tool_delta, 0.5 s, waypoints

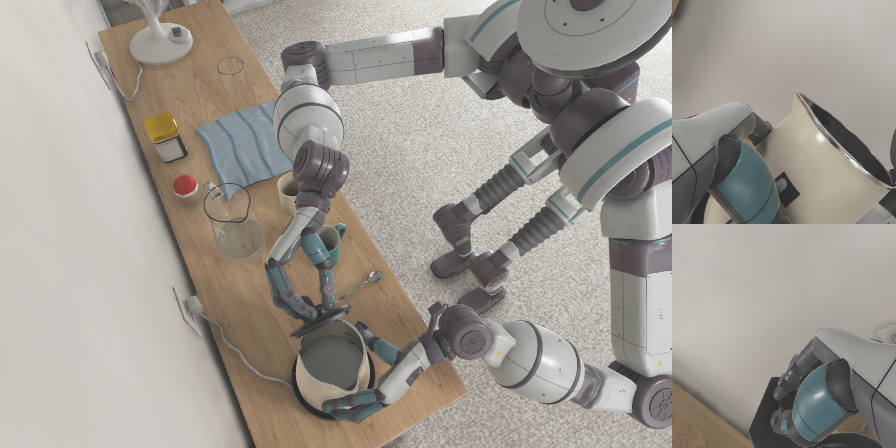R -33 713 262, 43 38 -82, -89 0 -46, 12, tips 22 41 153, 30 72 154, 6 75 154. L 8 896 199, -91 34 24, 25 0 97, 119, tips 22 21 148, 30 -133 152, 6 -129 154. Camera 1011, 0 86 51, 100 0 0

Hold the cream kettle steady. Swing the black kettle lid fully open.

R488500483501530501488t502515495i499491497m500493498 L499500501501500500498t499484503i499514504m500506501
